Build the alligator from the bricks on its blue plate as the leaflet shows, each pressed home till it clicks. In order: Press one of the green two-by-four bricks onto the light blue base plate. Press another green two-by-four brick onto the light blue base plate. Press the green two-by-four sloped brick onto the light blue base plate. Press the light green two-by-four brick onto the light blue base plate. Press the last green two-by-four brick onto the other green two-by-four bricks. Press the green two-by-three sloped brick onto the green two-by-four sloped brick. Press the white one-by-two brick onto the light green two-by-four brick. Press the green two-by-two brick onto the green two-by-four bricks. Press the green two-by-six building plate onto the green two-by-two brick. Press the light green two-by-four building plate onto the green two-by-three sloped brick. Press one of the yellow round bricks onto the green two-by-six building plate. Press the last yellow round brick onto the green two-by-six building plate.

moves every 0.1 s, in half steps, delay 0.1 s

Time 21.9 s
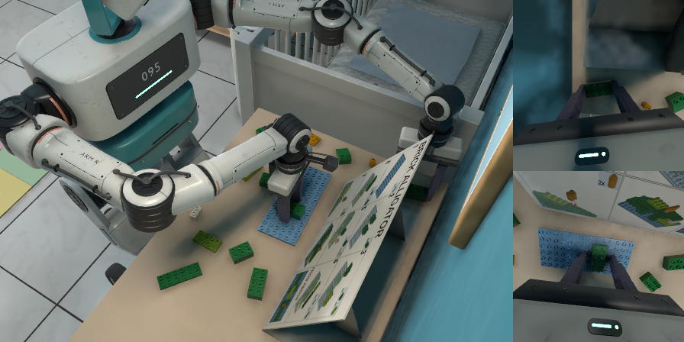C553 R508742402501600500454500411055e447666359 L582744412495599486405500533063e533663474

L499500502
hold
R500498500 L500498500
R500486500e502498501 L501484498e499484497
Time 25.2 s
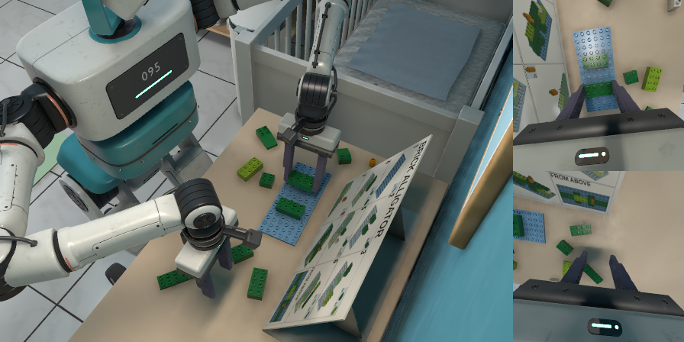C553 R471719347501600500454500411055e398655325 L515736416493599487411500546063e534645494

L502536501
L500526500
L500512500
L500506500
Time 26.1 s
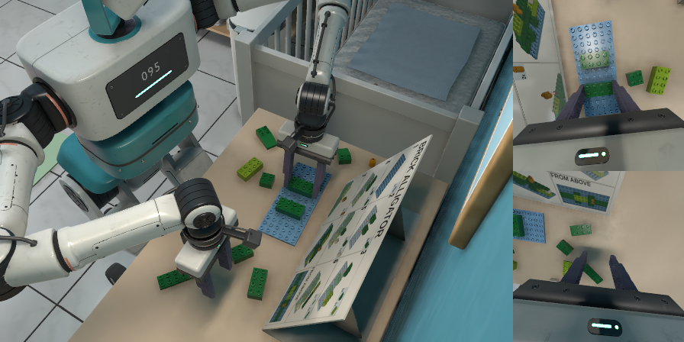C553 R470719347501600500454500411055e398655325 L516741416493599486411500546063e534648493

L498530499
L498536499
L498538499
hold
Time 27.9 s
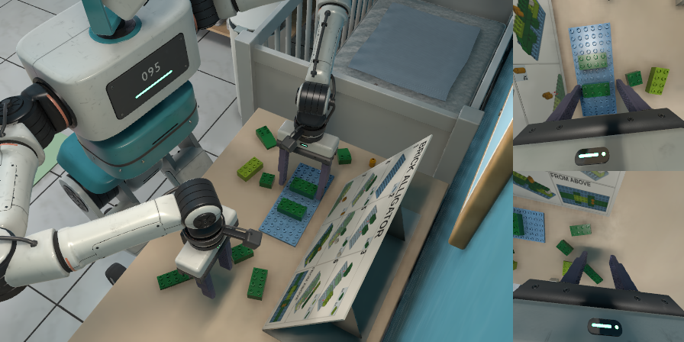C553 R471719347501600500454500411055e398655325 L515739416493599487411500546086e534645492

L507484498516500491460
L511496500516500491460
L508504503510500495500
L504506501
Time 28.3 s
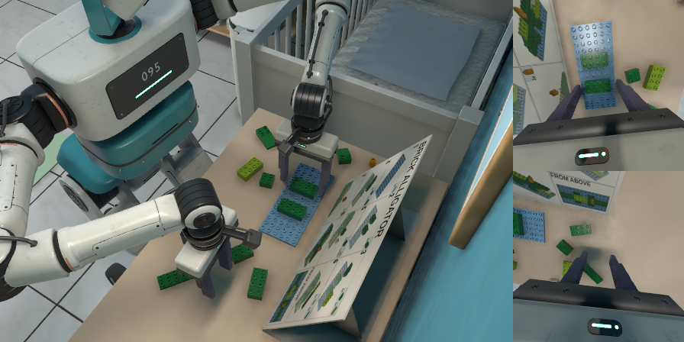C553 R471719347501600500454500411055e398655325 L517736415500600499411500546079e532642484

L500508500500500500460
L500510500500500500460
L500520500500500500472
L502532501
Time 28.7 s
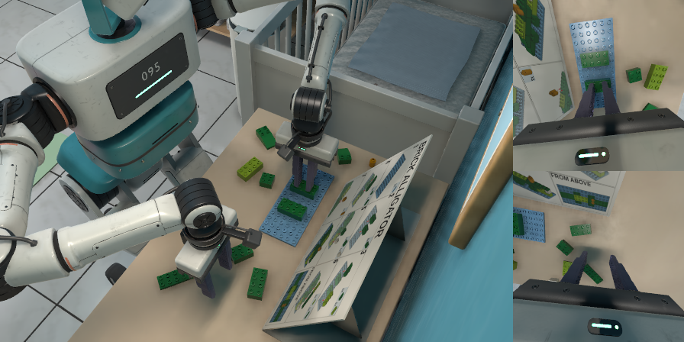C553 R470719347501600500454500411055e398655325 L517737415500600500411500546008e533642484

L501538503
L501540503
L501530503
L501516503e499500496
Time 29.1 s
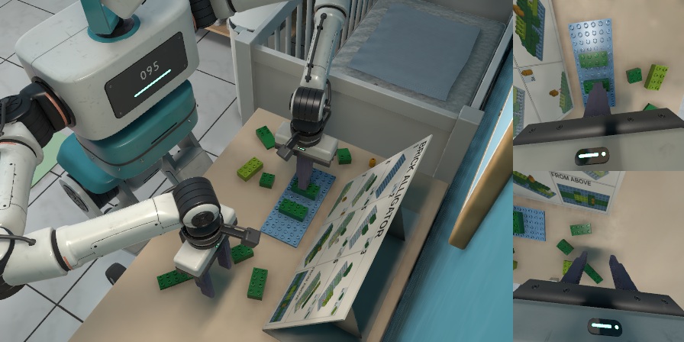C553 R470719347501600500454500411055e398655325 L517737415500600499411501546000e533643484

L501514503
hold
hold
L500510500
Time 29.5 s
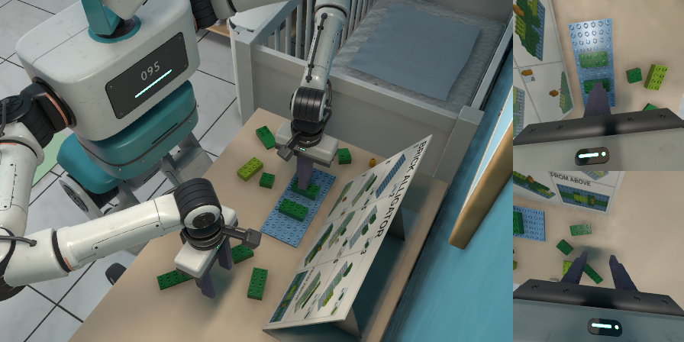C553 R470719347501600500454500411055e398655325 L517737415500600500411500546000e533642484

L500506500
hold
L498504499
hold
L497506497
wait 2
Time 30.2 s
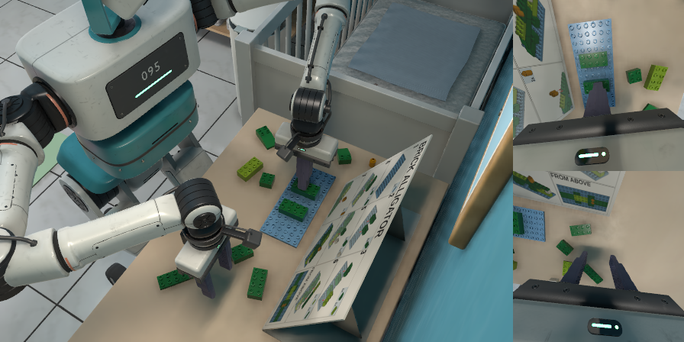C553 R470719347501600500454500411055e398655325 L517737415500600500411500546000e532642483

hold
L498504499
hold
L496502499
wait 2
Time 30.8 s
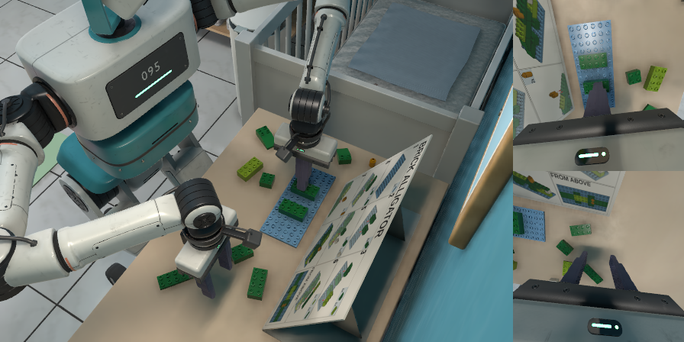C553 R471719347501600500454500411055e398655325 L516737415500600500411500546000e532642483

L501502498
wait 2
L502498501
L504496501
L508496501
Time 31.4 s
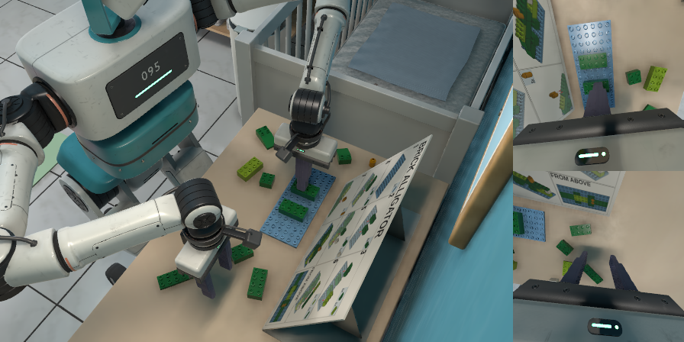C553 R471719347501600500454500411055e398655325 L516736415500600500411500546000e532642483

L512500502
L508504501
L502508501
L500518500
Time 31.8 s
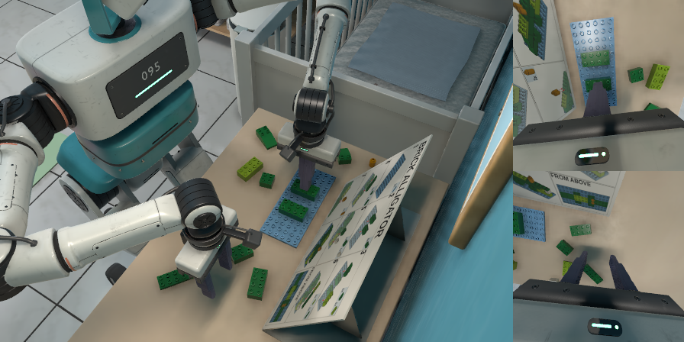C553 R471719347501600500454500411055e398655325 L518737415500600500411500546000e533642484

L500528500
L500534500
L499530502
L499520502
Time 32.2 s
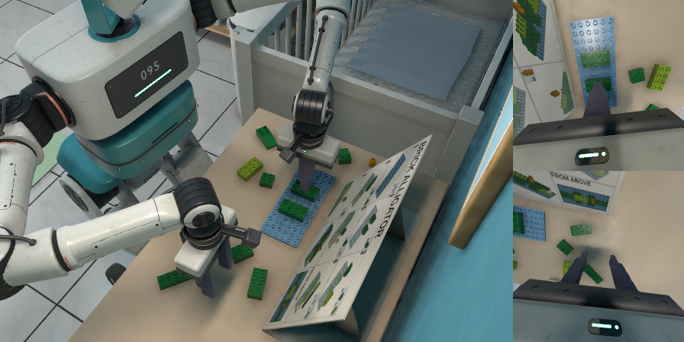C553 R470719347501600500454500411055e398654325 L518738415500600500411501546000e533643483

L499506502
L499504502
hold
hold
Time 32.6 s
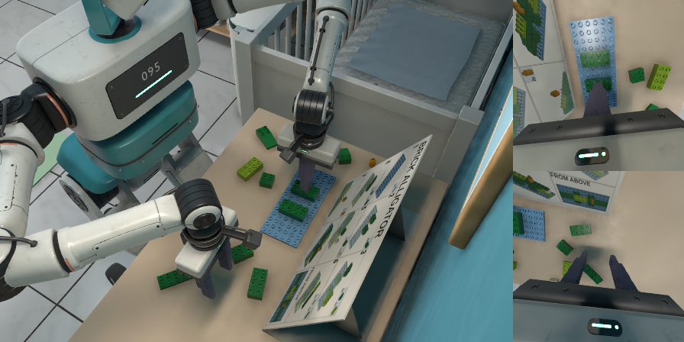C553 R470719347501600500454500411055e398655325 L518738415500600500411500546000e533643483

hold
L500486500
L499468504e495478509
L487458523
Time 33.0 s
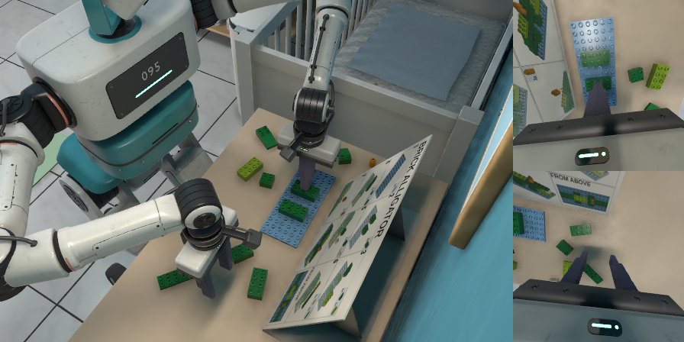C553 R471719347501600500454500411055e398655325 L518734415500600500411500546000e532641484

L474458548501496498540
L459472579505480498540
L448488603511460498540e492478559
L444500614518440498540e491480550
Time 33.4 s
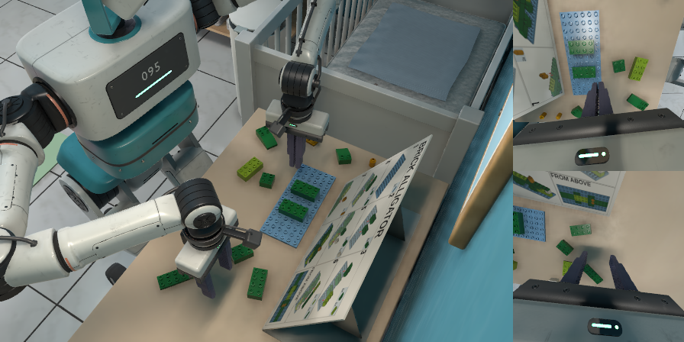C553 R471719347501600500454500411055e398655325 L510728432502600503405501531025e531636497

L442504615522424499529e491486542
L444508608523418502500
L449510594524420504500e502524541
L459516572521434506500e506534536
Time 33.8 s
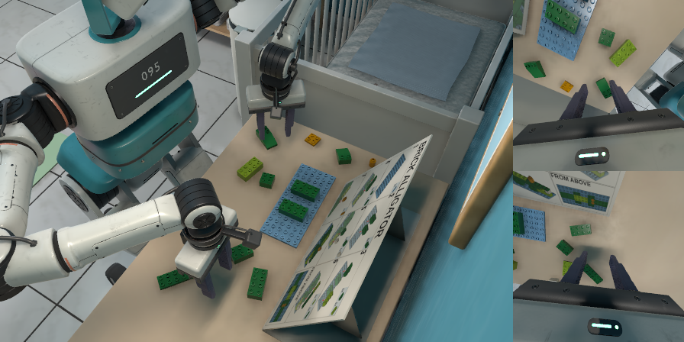C553 R471719347501600500454500411055e398655325 L499729453497599516402500480054e530634504

L472522547515452505500e507536528
L485518524508474503500e507530517
L495512507e506522506
L500506500e504512501
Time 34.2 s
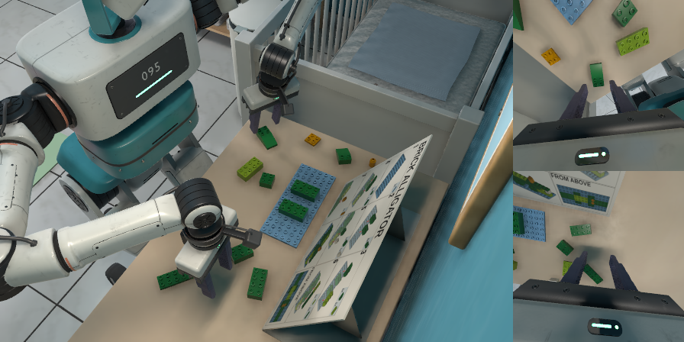C553 R471719347501600500454500411055e398655325 L494733462488597522413501451054e531643511

Le501502498
hold
hold
L502520501499502502500
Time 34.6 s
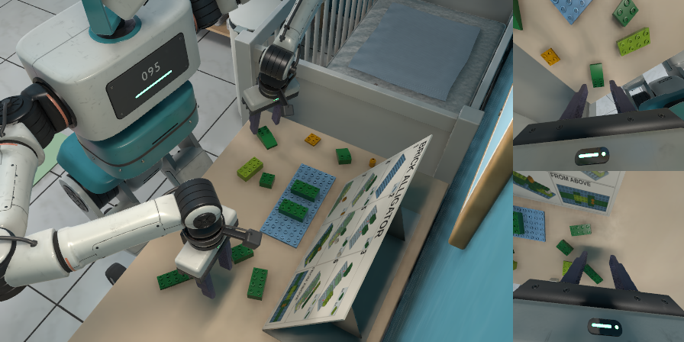C553 R471719347501600500454500411055e398655325 L494733462488597523413501451054e531643511

L503536499
L502538501500502500500
L500534500
L500524500e505524498
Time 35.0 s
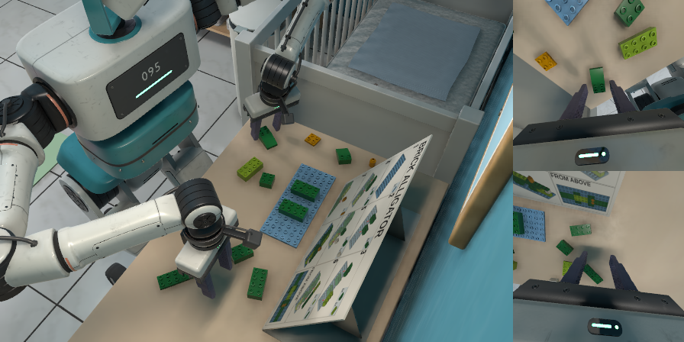C553 R471719347501600500454500411055e398655325 L494740462488597523412500453054e532646509

L503512499e503524503
hold
L500500500
hold
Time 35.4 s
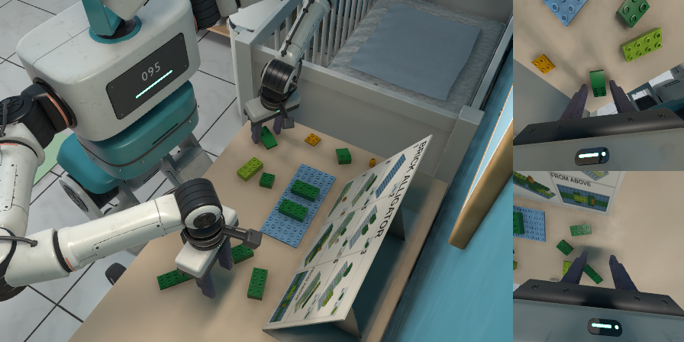C553 R471719347501600500454500411055e398655325 L494743462488597523412500453054e533650509

hold
L500500500500500500460
L500500500500500500460
L500500500500500500460
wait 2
L500500500500500500465
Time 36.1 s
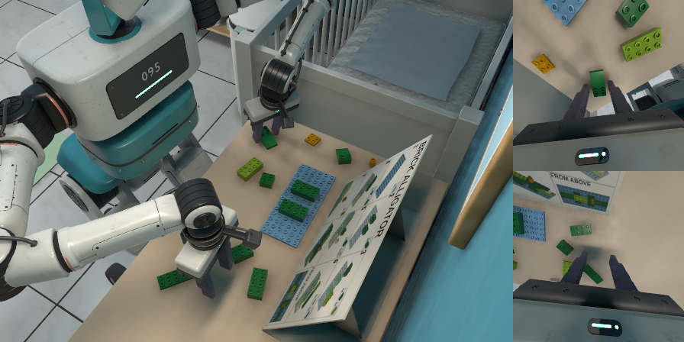C553 R471719347501600500454500411055e398655325 L494743462488597523412500453031e533650509

hold
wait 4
L500486500
L501470496500502500500
L504460478500510500500
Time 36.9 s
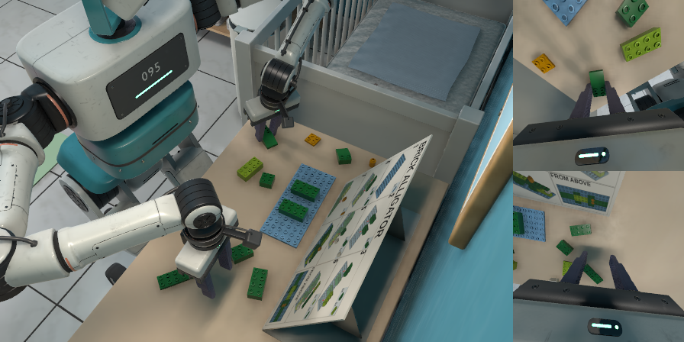C553 R471719347501600500454500411055e398655325 L494741461488597522412500453031e533649510

L507458456500520500500
L512468426502532501500
L516480402500540500500
L516488391500542500500
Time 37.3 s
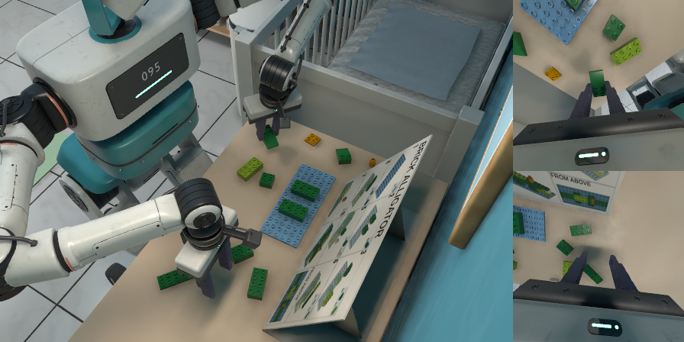C553 R471719347501600500454500411055e398655325 L496733449492596525404500471031e534644492

L516492389498542499500e487492389
L517496387498542499500e481498398
L517496387498542499500e475502404
L519496388498544499500e469506408
